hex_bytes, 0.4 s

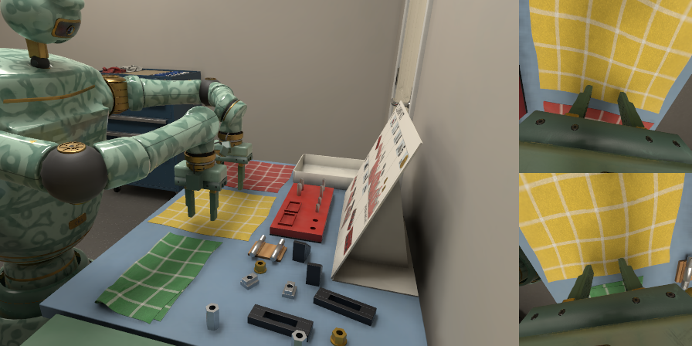R -128 394 760, 0 100 0, 96 0 -27, 46. L -74 394 940, 0 100 -1, -96 0 29, 47. Base. Camera 430, 1 36 93, 100 -2 0

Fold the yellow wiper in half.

7F97F68C280080080094C8028008CC800800800936800800800
